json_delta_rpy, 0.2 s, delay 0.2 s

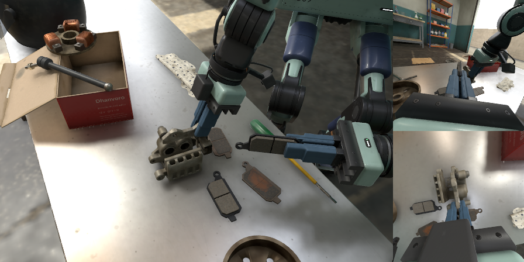R 396 -273 74, 22 -27 -94, -78 -63 0, 9. L 455 -105 140, 15 -99 -1, -99 -15 0, 8. Camera 810 -172 529, -65 -17 -74, -27 96 1

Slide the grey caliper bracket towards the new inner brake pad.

{"right": {"position": {"x": -0.2, "y": 0.8, "z": 4.4}, "grip": 0.28}, "left": {"grip": 0.00}}
